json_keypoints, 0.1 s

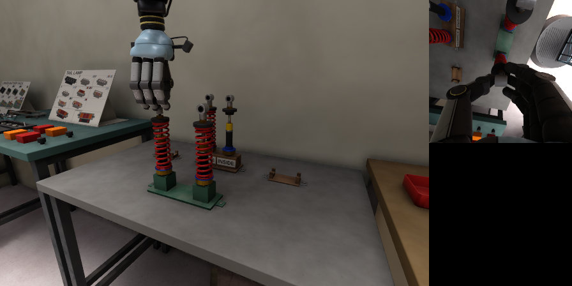R 655 126 272, 0 0 -100, -99 -12 0, 20, tips 0 -21 175, 30 17 177, 0 22 178, -30 16 177. Camera 141 -244 343, 89 35 -30, 37 -93 0
{"arm": {"points": [655.3, 126.7, 391.8, 675.3, 128.5, 271.8, 635.6, 123.9, 271.7], "thumb": [0.0, -21.5, 175.2], "index": [30.3, 16.6, 176.6], "middle": [0.0, 21.8, 178.2], "ring": [-30.3, 16.2, 176.7]}}

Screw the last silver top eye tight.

{"arm": {"points": [656.5, 126.5, 391.6, 668.1, 122.4, 271.6, 644.8, 129.5, 271.6], "thumb": [0.0, -9.5, 171.2], "index": [30.3, 11.9, 175.3], "middle": [0.0, 10.8, 175.2], "ring": [-30.3, 11.3, 175.7]}}
